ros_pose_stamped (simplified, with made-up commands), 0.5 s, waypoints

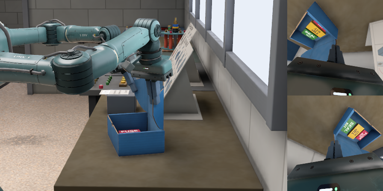R 558 -151 974, 15 16 -98, -71 71 1, 2. L 553 120 949, 35 -40 -85, 75 66 0, 2. Base. Camera 253 -1442 1305, 20 95 -23, 98 -21 0
right_pose: {position: {x: 0.5581, y: -0.1514, z: 0.9743}, orientation: {x: -0.381, y: 0.918, z: 0.048, w: 0.100}}
right_gripper: {position: 0.0019}
left_pose: {position: {x: 0.5533, y: 0.1196, z: 0.9491}, orientation: {x: 0.395, y: 0.876, z: -0.113, w: 0.252}}
left_gripper: {position: 0.0022}
base: {forward: 0.0000, left: 0.0000, turn_left: 0.000}

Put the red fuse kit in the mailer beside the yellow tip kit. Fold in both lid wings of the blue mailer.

right_pose: {position: {x: 0.5466, y: -0.1361, z: 0.9731}, orientation: {x: -0.199, y: 0.973, z: 0.026, w: 0.115}}
right_gripper: {position: 0.0038}
left_pose: {position: {x: 0.5389, y: 0.1021, z: 0.9465}, orientation: {x: 0.224, y: 0.930, z: -0.062, w: 0.284}}
left_gripper: {position: 0.0041}
base: {forward: 0.0000, left: -0.0001, turn_left: 0.000}
